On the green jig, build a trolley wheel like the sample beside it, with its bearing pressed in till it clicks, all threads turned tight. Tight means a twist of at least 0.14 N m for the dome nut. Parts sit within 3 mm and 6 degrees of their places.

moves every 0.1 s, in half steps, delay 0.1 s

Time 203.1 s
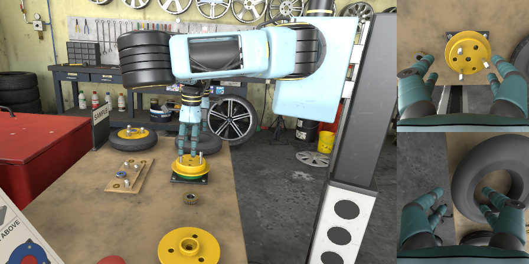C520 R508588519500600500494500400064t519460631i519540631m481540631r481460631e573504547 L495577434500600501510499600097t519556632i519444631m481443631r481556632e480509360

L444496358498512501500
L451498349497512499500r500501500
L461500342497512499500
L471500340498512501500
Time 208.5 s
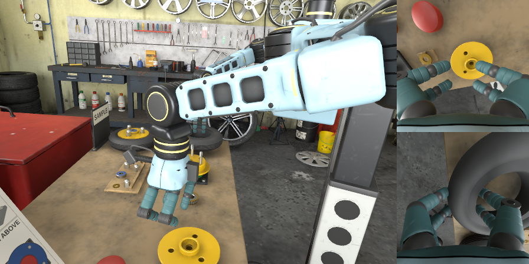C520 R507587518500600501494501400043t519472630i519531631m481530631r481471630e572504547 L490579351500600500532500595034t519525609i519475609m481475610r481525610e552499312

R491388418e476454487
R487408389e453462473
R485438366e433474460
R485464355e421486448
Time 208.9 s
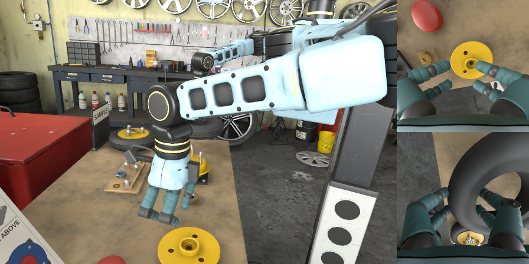C520 R505571502500600502494502400043t519472630i519531631m481530631r481471630e566498543 L490579351500600500532500595034t519525609i519475609m481475610r481525610e552499312

R485484351e417496439
R485492351e418496430
R488494358
R489494373
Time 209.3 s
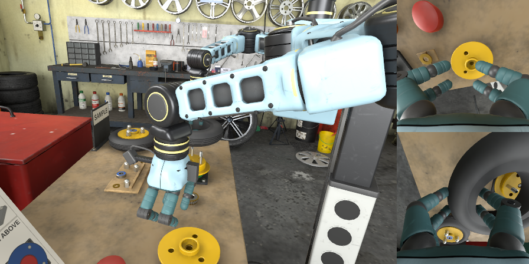C520 R502570479500600502494502400043t519472630i519531631m481531631r481471630e554497535 L490579350500600500532500595034t519525609i519475609m481475610r481525610e552499312

R492494396
R493494422
R497494449
R499494474
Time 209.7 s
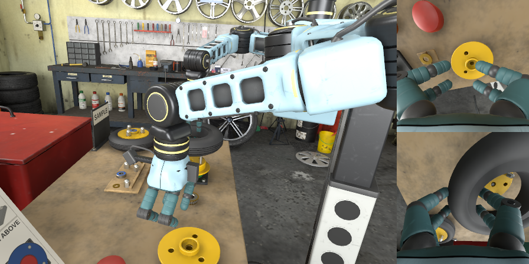C520 R500570462500600502494502400043t519472630i519531631m481531631r481471630e544497523 L490579350500600500532500595034t519525609i519475609m481475610r481525610e552499312

hold
hold
hold
R504512500494500501500
R504530500
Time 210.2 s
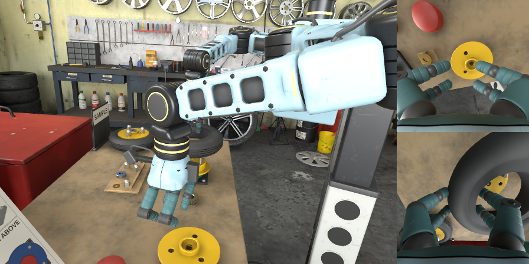C520 R500570460500600501494502400043t519472630i519531631m481531631r481471630e543497520 L490579350500600500532500595034t519525609i519475609m481475610r481525610e552499312

R504548500
R504554500
R504548500
R504538498
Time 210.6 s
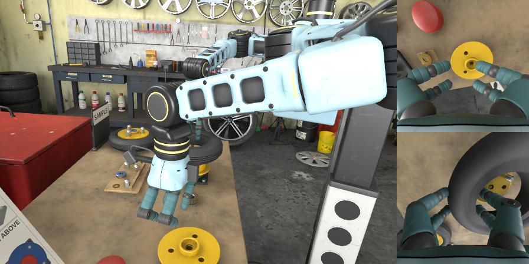C520 R500578460500600500494500400043t519472630i519531631m481531631r481471630e542502520 L490579350500600500532500595034t519525609i519475609m481475610r481525610e552499312

R503528501
R503522501
R503520501
R504518500
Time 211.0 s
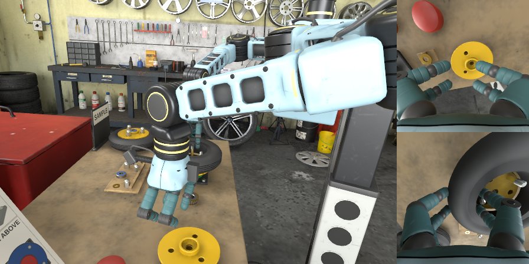C520 R500584460500600500494500400043t519472630i519531631m481531631r481471630e541505519 L490579350500600500532500595034t519525609i519475609m481475610r481525610e552499312

R504518500
R504516500
R503510501
hold
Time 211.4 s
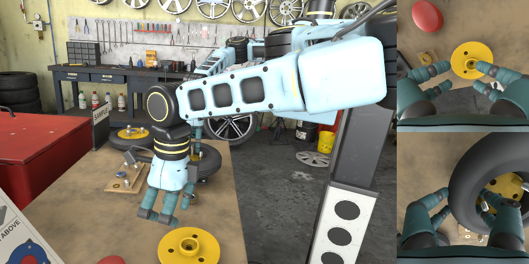C520 R500588460500600500494500400043t519472630i519531631m481530631r481471630e541507519 L490579350500600500532500595034t519525609i519475609m481475610r481525610e552499312

hold
hold
R503500501501500502500t500526491i500458480m500458480r500540482 L511510504
Rt500509498i500484496m500484496r500515496 L519524507
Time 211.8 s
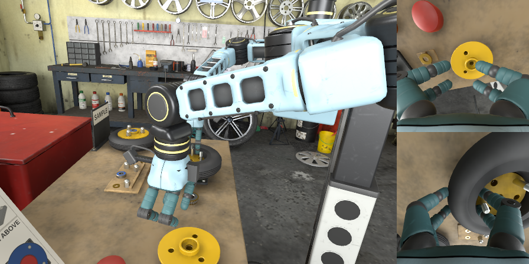C520 R500589460500600500494500400043t519472630i519531631m481530631r481471630e541507519 L490579350500600500532500595034t519525609i519475609m481475610r481525610e552499312

Rt500499500i500501500m500501500r500499500 L527544512
R503494501t500497500i500503500m500503500r500497500 L533556516
R502480499t500496500i500505500m500505500r500496500 L539564518e482502499
R502464499t500494500i500506500m500506500r500494500 L541564519e486506498
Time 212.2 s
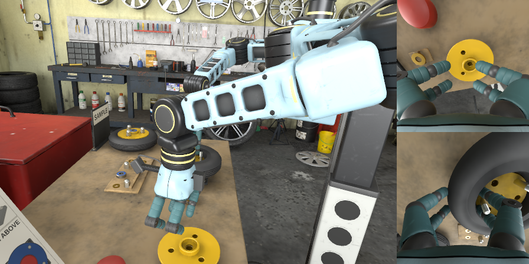C520 R500589460499600500494500400048t519469630i519533631m481533631r481468631e541507519 L494586352500600500532500595034t519525609i519475609m481475610r481525610e551499312

R504450500t499494501i500504500m500504500 L535554515e484508499
R504446505t499497501i500502500m500502500 L527542512e482506499
R506450524499504498500r500499500 L514524507e490504498
R511458548499512498500
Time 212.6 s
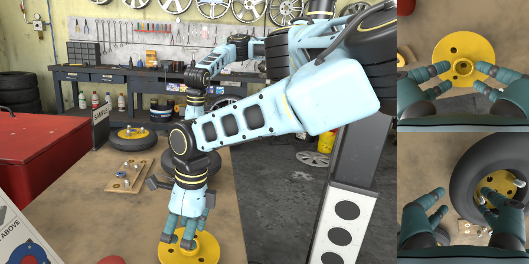C520 R500581460499600500494500400059t518463631i519537631m481537631r481463631e543502521 L500596355500600500532500595034t519525609i519475609m481475610r481525610e547500312

R517464580500520500500
R522466606500526500500
R527464626500532500500
R527462637500536500500
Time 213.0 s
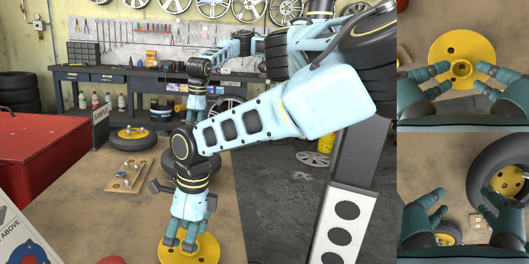C520 R502575474499600500482500402058t518463631i519537631m481537631r481463631e552499533 L500597355500600500532500595034t519525609i519475609m481475610r481525610e547500312

R529462641502536499500e591472570
R529462641501536497500
R527466628501532497500
R525470612501528497500
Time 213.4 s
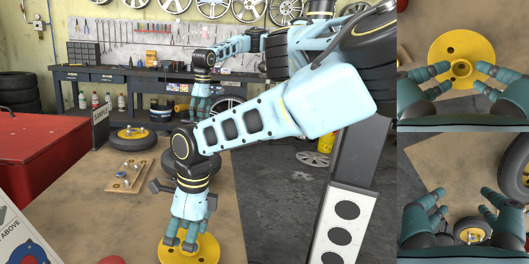C520 R506569494499600500465499406058t518463631i519537631m481537631r481463631e564495542 L500597355500600500532500595034t519525609i519475609m481475610r481525610e548500312

R519478586502522499500
R514482564502516499500
R508490536
R506496517500504500500
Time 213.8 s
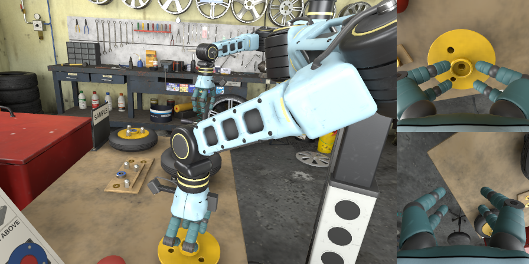C520 R510565511500600500452500413058t518463631i519537631m481537631r481463631e575494547 L500597355500600500532500595034t519525609i519475609m481475610r481525610e548500312

R502498505
hold
hold
L504512498
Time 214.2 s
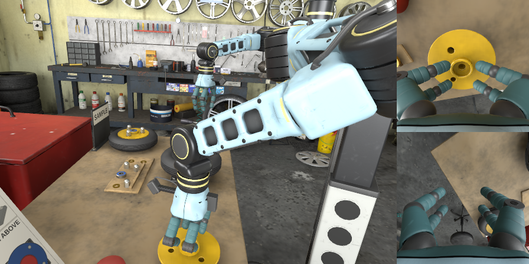C520 R510564513500600500450500413058t518463631i519537631m481537631r481463631e577494548 L500597355500600500532500595034t519525609i519475609m481475610r481525610e548500312

L504524498500498500500
L504528498
R502500499 L502524499
L502516499
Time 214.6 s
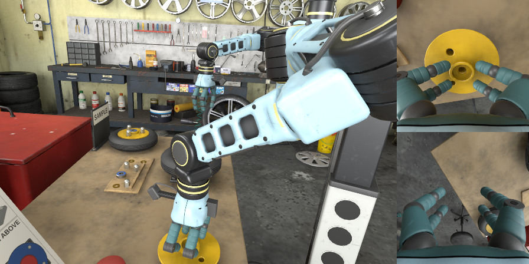C520 R510564513500600500450500413058t518463631i519537631m481537631r481463631e577494548 L500601355500600500531500595034t519525609i519475609m481475610r481525610e545501312

hold
hold
hold
Lt500495500i500505500m500505500r500495500
hold
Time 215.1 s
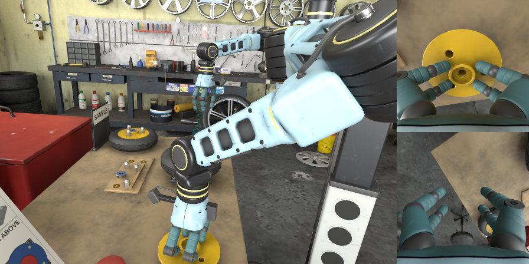C520 R510564513500600500450500413058t518463631i519537631m481537631r481463631e577494548 L500602355500600500531500595034t519525609i519475609m481475609r481525610e544501312

hold
Lt500495500i500501500m500505500r500495500
Lt500495500m500500499r500495500
Lt500496497i500507496m500506496r500494496
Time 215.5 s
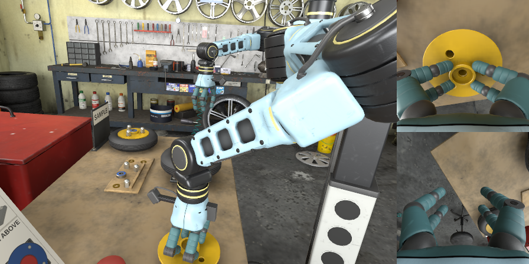C520 R510564513500600500450500413058t518463631i519537631m481537631r481463631e577494548 L500602354500600500531500595025t519519610i519479610m481479610r481520610e544501311

Lt500490492i500518488m500517488r500485488
Lt500485486i500525477m500525478r500478479
L502490499t500485487i500525477m500524478r500477478
L503478501i500523478m500523479r500478479
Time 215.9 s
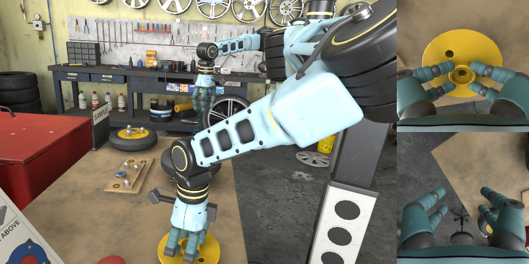C520 R510564513500600500450500413058t518463631i519537631m481537631r481463631e577495548 L500603354500600500531500595020t519517608i519482608m481481608r481517608e544501311

L502458504
L501436506500496500500e538492502
L494412520500494500500i500523479
L488416527500494500500
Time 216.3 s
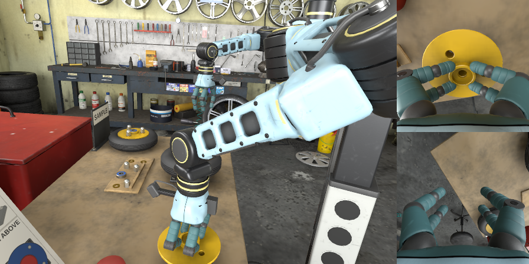C520 R510564513500600500450500413058t518463631i519537631m481537631r481463631e577494548 L500595355500600500530500595019t519517608i519482608m481482608r481517608e549500312

L491444524
hold
hold
hold
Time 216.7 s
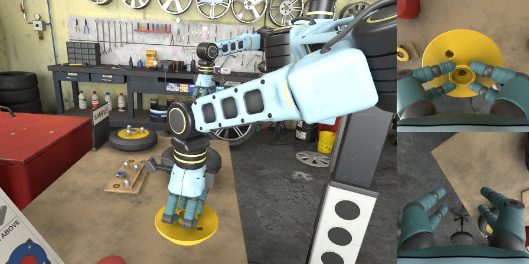C520 R510564513500600500450500413058t518463631i519537631m481537631r481463631e577494548 L498587358500600500528500596019t519517608i519482608m481482608r481517608e550499312

hold
hold
hold
hold
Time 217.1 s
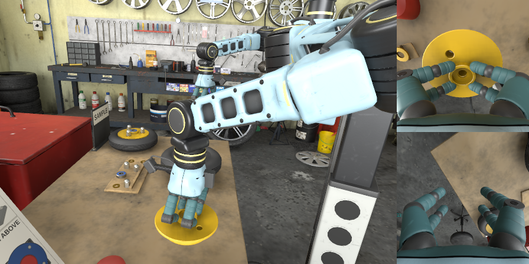C520 R510564513500600500450500413058t518463631i519537631m481537631r481463631e577494548 L498587358500600500528500596019t519517608i519482608m481482608r481517608e550499312

hold
L503496503
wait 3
L487492510500498500500
L471486522500496500500
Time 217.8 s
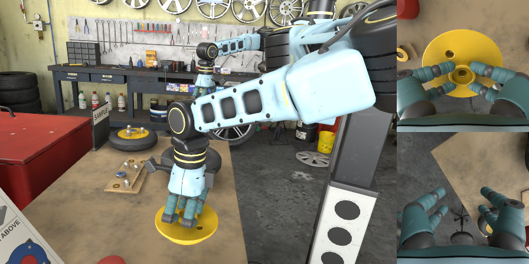C520 R510564513500600500450500413058t518463631i519537631m481537631r481463631e577494548 L498587358500600500528500596019t519517608i519482608m481482608r481517608e549499312

L449480543500494500500e428526500
L439474563500494500500e406530505
L440470585501492502500
L447466601501492502500
